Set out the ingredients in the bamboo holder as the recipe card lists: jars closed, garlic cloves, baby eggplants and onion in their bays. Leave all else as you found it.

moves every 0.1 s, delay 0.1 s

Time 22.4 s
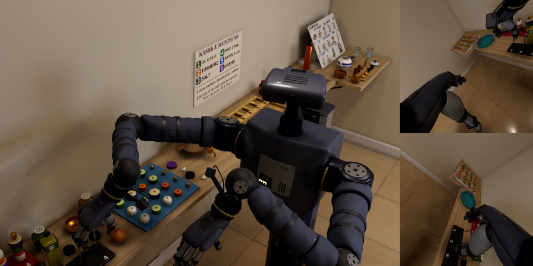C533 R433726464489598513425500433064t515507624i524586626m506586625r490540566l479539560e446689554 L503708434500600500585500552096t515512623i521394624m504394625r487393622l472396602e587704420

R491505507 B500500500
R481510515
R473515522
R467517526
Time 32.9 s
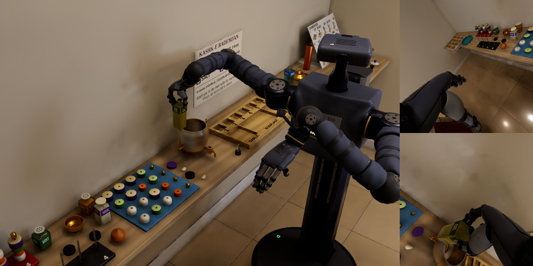C533 R485725663510599514422500562044t515517624i523576625m506576625r490543556l478542551e535691707 L562708513500600500586500552096t515512623i521394624m504394625r487393622l472396602e643704496

B432500499
B434500499
B436500499
B439500499
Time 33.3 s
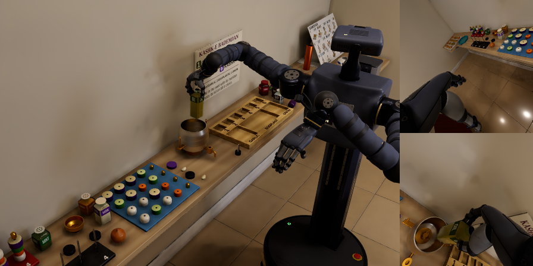C533 R503725687510599514422500562044t515517624i524576625m507576625r490543556l478542551e554691732 L580708538500600500586500551096t515512623i521394624m504394625r487393622l472396602e661704520

B443500499
B448500499
B452500499
B457500499
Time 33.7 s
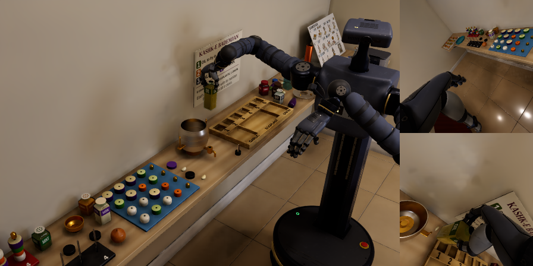C533 R518725707510599513422500562044t515517624i524576625m507576625r490543556l478542551e570691752 L595708558500600500586500551096t515512623i521394624m504394625r487393622l472396602e676704541

B462500500
B468500500
B474500500
B481500500
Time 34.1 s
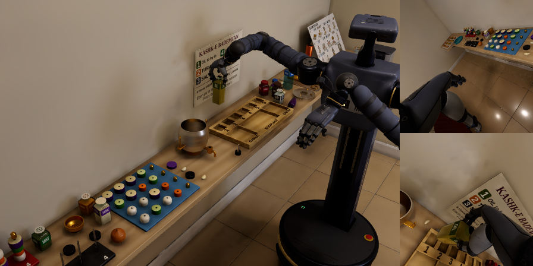C533 R528725720510599513422500563044t515517624i524576625m507576625r490543556l478542551e581691766 L605708571500600500586500551096t515512623i521394624m504394625r487393622l472396602e687704554

B487500500
B493500499
Rt503532491
hold
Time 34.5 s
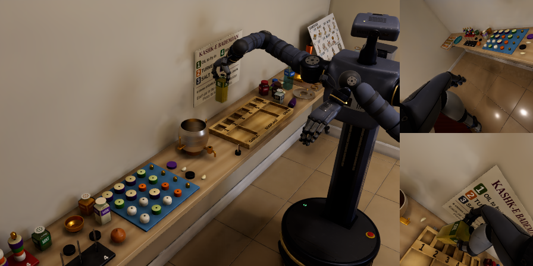C533 R531725724510599513422500563044t515517624i524576625m507576625r490543556l478542551e585691771 L608708574500600500586500551096t515512623i521394624m504394625r487393622l472396602e690704559

hold
hold
hold
R501510500e503494501
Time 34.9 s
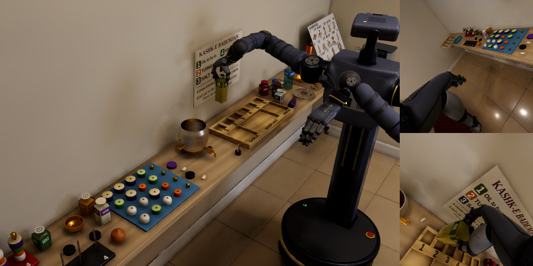C533 R531725724510599514422500563044t515517624i524576625m507576625r490543556l478542551e585691771 L607708574500600500586500551096t515512623i521394624m504394625r487393622l472396602e690704559

R501524498e506489503
R500534498500499500500e505484500
R500540498
R501543498
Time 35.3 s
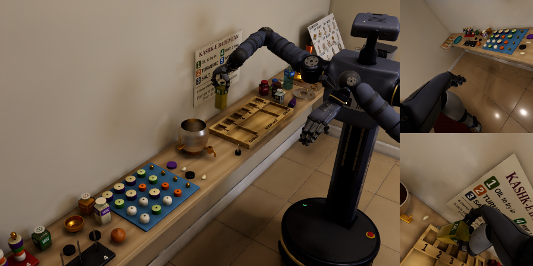C533 R531737724511598514422500562044t515517624i524576625m507576626r490543556l478542551e586687771 L607708574500600500586500551096t515512623i521394624m504394625r487393622l472396602e690704559

R500543497
R500538498500499500500
R500532498
R501521499
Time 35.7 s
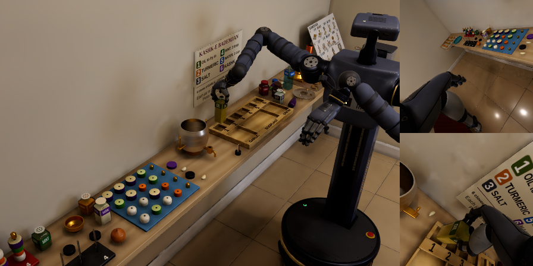C533 R531755723511598514421500562044t515517624i524576625m507576626r490543556l478542551e584686770 L607708574500600500586500551096t515512623i521394624m504394625r487393622l472396602e690704559

R501511499
R501505500500500501500
R501502500
R500501500
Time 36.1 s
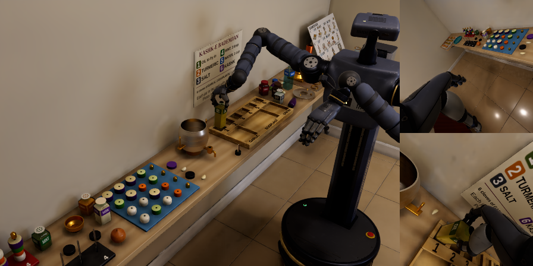C533 R531761722510599514421499561044t515517624i524576625m507576626r490543556l478542551e582687768 L607708574500600500586500551096t515512623i521394624m504394625r487393622l472396602e690704559

hold
hold
R501499500
hold
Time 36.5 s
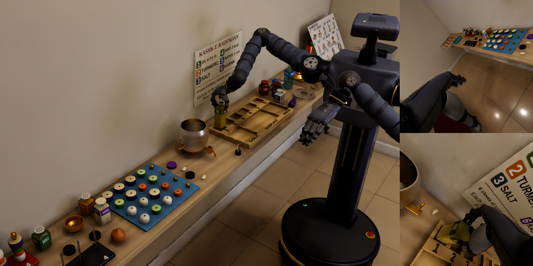C533 R531761722510599514421499561044t515517624i524576625m507576626r490543556l478542551e582687768 L607708574500600500586500551096t515512623i521394624m504394625r487393622l472396602e690704559

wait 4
R500498499
hold
hold
hold
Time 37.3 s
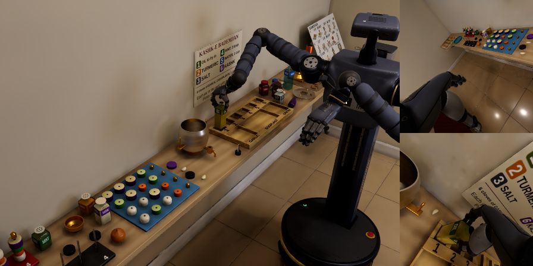C533 R531761722510599514421499561044t515517624i524576625m507576626r490543556l478542551e582687768 L607708574500600500586500551096t515512623i521394624m504394625r487393622l472396602e690704559

R500500500501500499500
R498501500501500498500
R498502500501500498500t504532491i499483497m499483495
R499504500
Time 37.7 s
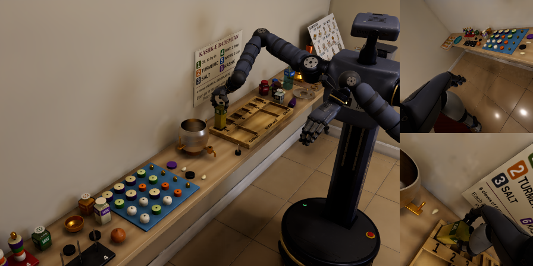C533 R531762722511598515421500561044t515517624i524576625m507576626r490543556l478542551e581688768 L607708574500600500586500551096t515512623i521394624m504394625r487393622l472396602e690704559

R500504500
R501504500
R501504500
R501504500
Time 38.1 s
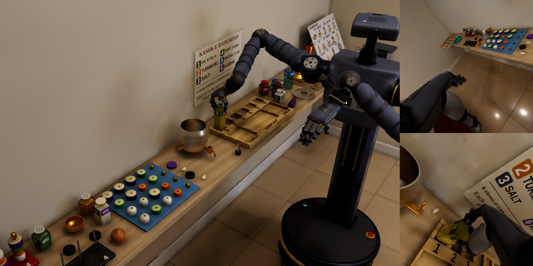C533 R530764722512598515421500561044t517517624i524576626m506576626r490543556l478542551e580688767 L607708574500600500586500551096t515512623i521394624m504394625r487393622l472396602e690704559

R500505500
R500505500
R500504500
R501504500t501532491m499484495
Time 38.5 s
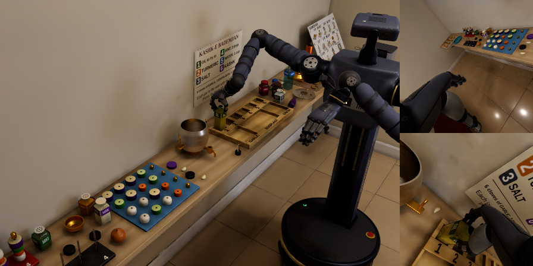C533 R530767722512598515421500561044t517517624i524576626m506576626r490543556l478542551e579688766 L607708574500600500586500551096t515512623i521394624m504394625r487393622l472396602e690704559

R501504500
R501506499
R500507499
R500499500500500500500
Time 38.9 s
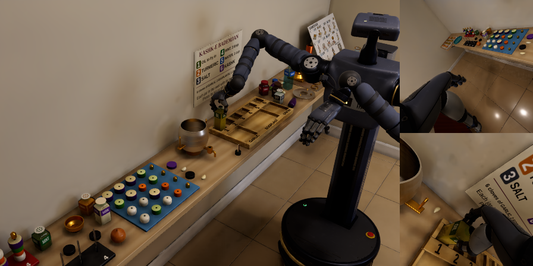C533 R530768723512598515421500562044t515517624i524576626m506576625r490543556l478542551e579689766 L608708574500600500586500551096t515512623i521394624m504394625r487393622l472396602e690704559

R500499500
hold
hold
hold
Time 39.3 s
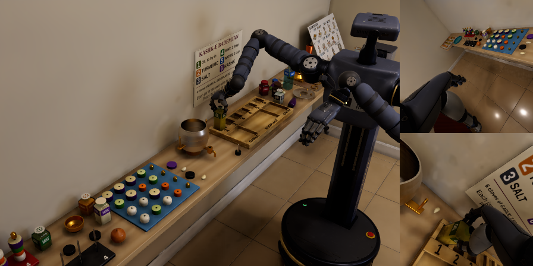C533 R530767723512598515421500562044t515517624i524576626m506576625r490543556l478542551e579688766 L607708574500600500586500551096t515512623i521394624m504394625r487393622l472396602e690704559

hold
R500501499t502524495i499487498m500488497
R501501499500500499500t501508499i500496499m500496499
R501501499t500499500i500501500m500501500
Rt500498500i500502500m500502500
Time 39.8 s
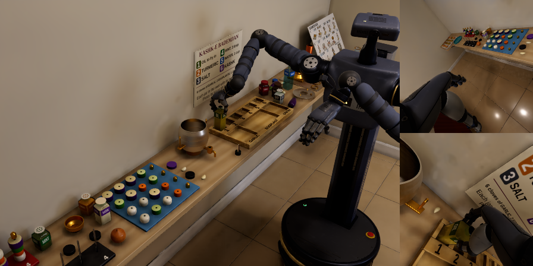C533 R530767723512598516421500562045t515517624i524576626m506577626r490543556l478542551e579688766 L607708574500600500586500551096t515512623i521394624m504394625r487393622l472396602e690704559

Rt500497500i500503500m500503500
Rt500496500i500504500m500504500
Rt500492500i500508500m500509500r500500503l501498503
Rt500494500i500506500m500507500r500499504l500499503
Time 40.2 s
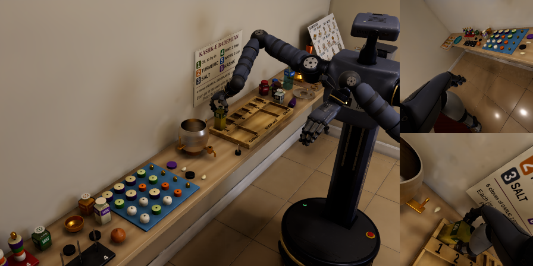C533 R530768722512598516421500562052t515513624i524580626m506581626r490543556l478542551e579689766 L607708574500600500586500551096t515512623i521394624m504394625r487393622l472396602e690704559

Rt500497500i500503500m500502500r500498507l500499504
Rr500499504l500499502
R500498500i500499500r500501503l501498504
R500490500r500500502
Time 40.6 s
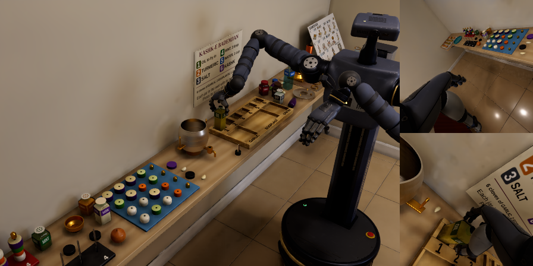C533 R531768722512598515421500562063t514508624i524586626m506586626r490541562l478541555e579689766 L607708574500600500586500551096t515512623i521394624m504394625r487393622l472396602e690704559

R500482500t501501500r500500502l501499503
R501487500e503491501
R501495500r500500502e500487497
Rr500499501l500500501e499483495
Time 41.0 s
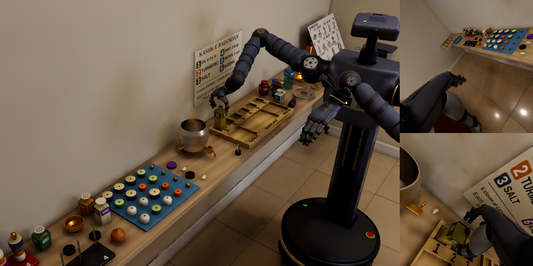C533 R531763722512598515421500562061t515508624i524585626m506585626r490541565l479539559e580687766 L607708574500600500586500551096t515512623i521394624m504394625r487393622l472396602e690704559

Rr500499501e498483493
Re497482491
R500500500e497481490
Re498480490
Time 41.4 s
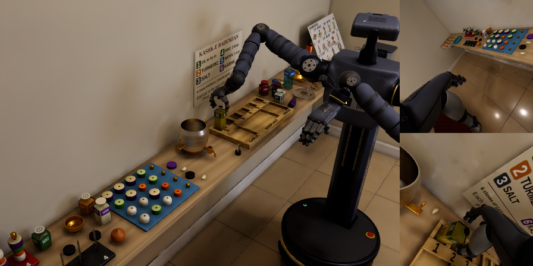C533 R531762722512598516421500562061t515509624i524585626m506585626r490540566l478539560e579679763 L607708574500600500586500551096t515512623i521394624m504394625r487393622l472396602e690704559

Re498480488
Re498479487
Re497478484
Re497477482
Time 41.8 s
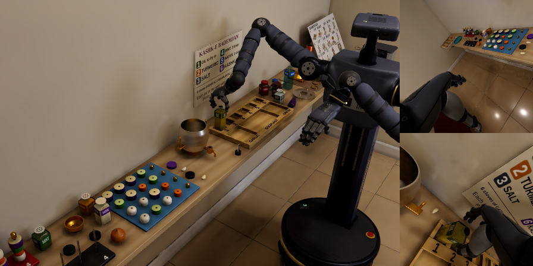C533 R531763722512598516421500562061t515509624i524585626m506585626r490540566l478539560e578670758 L607708574500600500586500551096t515512623i521394624m504394625r487393622l472396602e690704559

Re498477481
Re498477478
Re498477476
Re498478474
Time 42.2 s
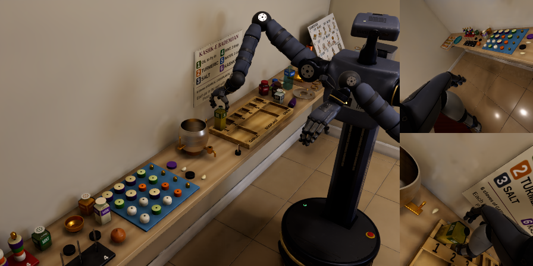C533 R531763722512598516421500562061t515509624i524585626m506585626r490540566l478539560e577660749 L607708574500600500586500551096t515512623i521394624m504394625r487393622l472396602e690704559

Re498479471
R500500500e498480469
Re498481467
Re498483466
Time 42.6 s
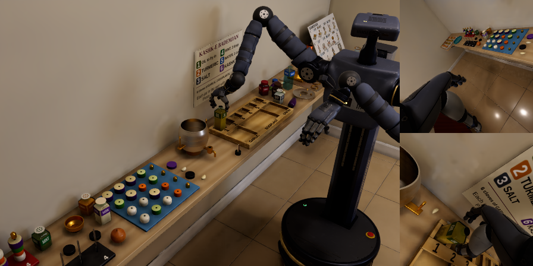C533 R531763722512598516421500562061t515509624i524585626m506585626r490540566l478539560e576651736 L607708574500600500586500551096t515512623i521394624m504394625r487393622l472396602e690704559

R500498500t500499500i500501500m500501500e500485467
R500484499500499500500e511483485
R498469497500497500500
R494472493500492500500t500499500
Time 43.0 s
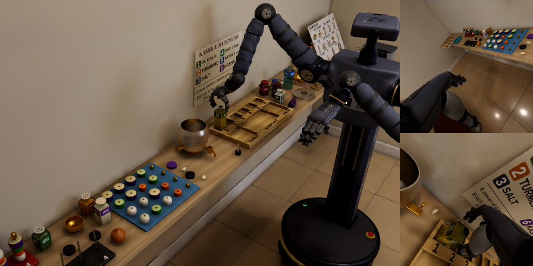C533 R530760722512598516421500561062t515508624i524585626m506586626r490540566l478539560e577643724 L607709574500600500586500551096t515512623i521394624m504394625r487393622l472396602e690704559

R490485488500487500500
R485495484500484500500
R483499483500482500500
R484500483499482500500
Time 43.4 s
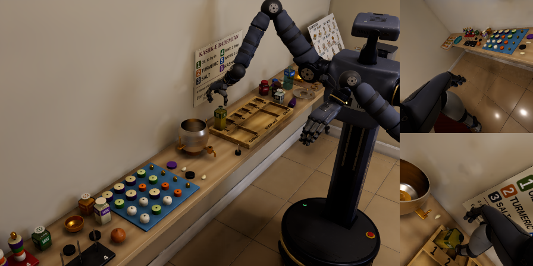C533 R526752717509598518411500546063t515508624i524586626m506586626r490540566l478539560e582640726 L608708574500600500586500551096t515512623i521394624m504394625r487393622l472396602e690704559

R485499483499482500500
R485499483500482500500
R484499483500482500500e496503500
R484500483499482500500e496504500
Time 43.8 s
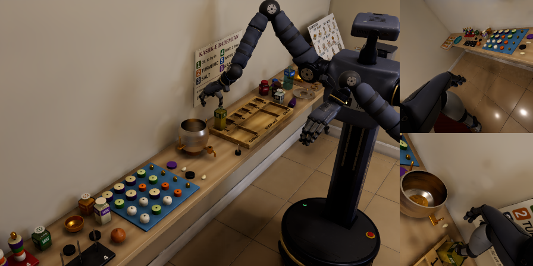C533 R519751710504598519402500520063t515508624i524586626m506586626r490540566l478539560e581641727 L607708574500600500586500551096t515512623i521394624m504394625r487393622l472396602e690704559

R485500483499482500500
R485500483500482500500
R485499484500482500500
R485499484499482500500
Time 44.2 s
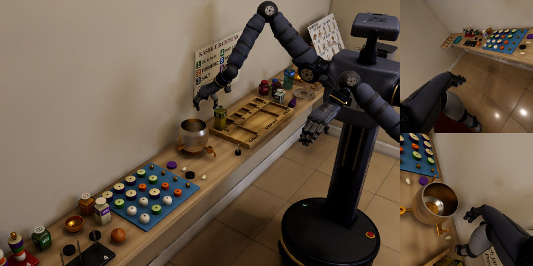C533 R512752702499598519400501492063t515508624i524586626m506586626r490540566l478539560e579643726 L607708574500600500586500551096t515512623i521394624m504394625r487393622l472396602e690704559

R484499483499482500500
R484500483499483500500
R485500483499483500500e493500479
R485499483500482500500e493498466
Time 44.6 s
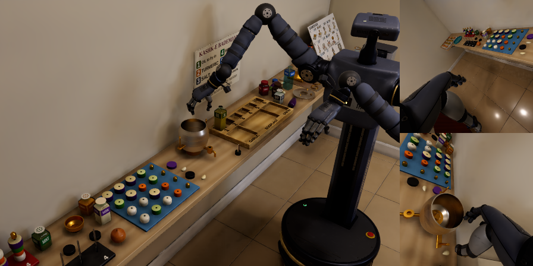C533 R504751694495598518406501465063t515508624i524586626m506586626r490540566l478539560e576645723 L607708574500600500586500551096t515512623i521394624m504394625r487393622l472396602e690704559

R484498483500482501500e493499458
R483498483499482501500e492504464
R484499483499482500500e491509477
R485500484499482500500e489512488
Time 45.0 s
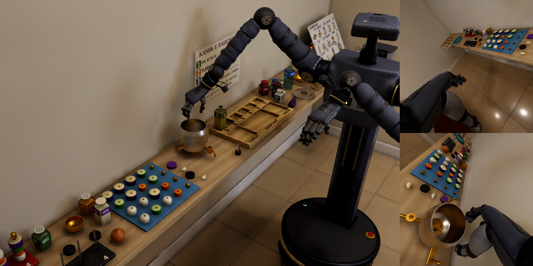C533 R497751686489598516420501441063t515508624i524586626m506586626r490540566l478539560e573645706 L607708574500600500586500551096t515512623i521394624m504394625r487393622l472396602e690704559

R484500484499482500500e489513496
R485500485499484500500e488514502
R487500487500486500500e489514505
R490499489500488500500e492512505
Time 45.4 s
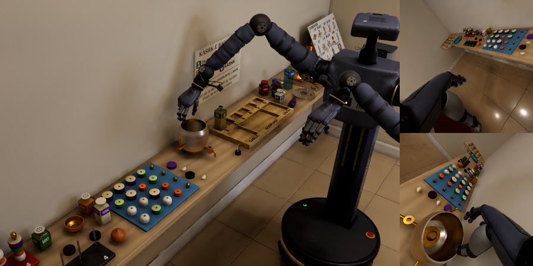C533 R490751679486598511438501421063t515508624i524586626m506586626r490540566l478539560e568651702 L607708574500600500586500551096t515512623i521394624m504394625r487393622l472396602e690704559

R493499492499491500500e494509504
Re496505502
R499500499500499500500
hold
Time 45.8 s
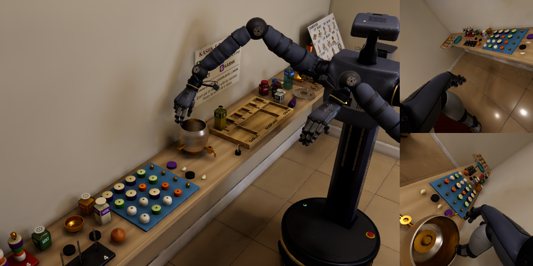C533 R487751675485598509450501414063t515508624i524586626m506586626r490540566l478539560e565654704 L607708574500600500586500551096t515512623i521394624m504394625r487393622l472396602e690704559

hold
hold
B503500500
B510500500
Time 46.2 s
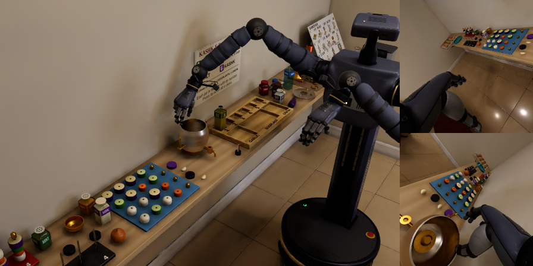C533 R487751675485598509450501414063t515508624i524586626m506586626r490540566l478539560e565655703 L607708574500600500586500551096t515512623i521394624m504394625r487393622l472396602e690704559

B518500500
B526500500
B534500501
B540500501
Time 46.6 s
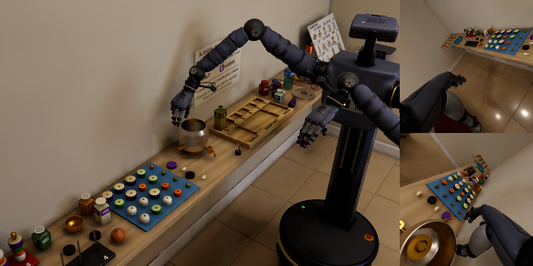C533 R483751670485598509450500414063t515508624i524586626m506586626r490540566l478539560e560655698 L603708569500600500586500551096t515512623i521394624m504394625r487393622l472396602e686704554

B546500501
B551500500
B557500500
B561500501
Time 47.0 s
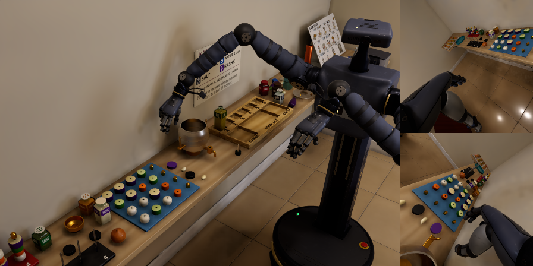C533 R470751654485598509450500414063t515508624i524586626m506586626r490540566l478539560e548655681 L591708553500600500586500551096t515512623i521394624m504394625r487393622l472396602e674704538

B564500501
B567500501
B569500501
B570500501
